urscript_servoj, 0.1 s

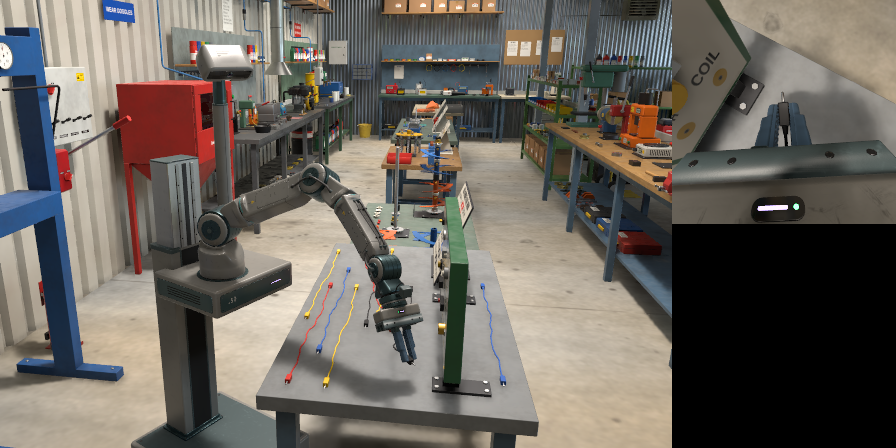R joints -19 60 -36 76 30 21 11, 795 -72 74, 50 -28 -82, -47 -88 0, 12. Torso joints 512. Base. Camera 1412 -1194 773, -58 77 -28, 80 60 0
servoj([-0.3338, 1.0433, -0.6231, 1.3232, 0.5192, 0.3742, 0.1854])
rq_move(227)
set_torso([0.512])
set_base([0.000, 0.000, 0.0000])

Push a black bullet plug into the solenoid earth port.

servoj([-0.2146, 0.9116, -0.4128, 1.3967, 0.4739, 0.3144, -0.0902])
rq_move(255)
set_base([0.000, 0.000, -0.0004])
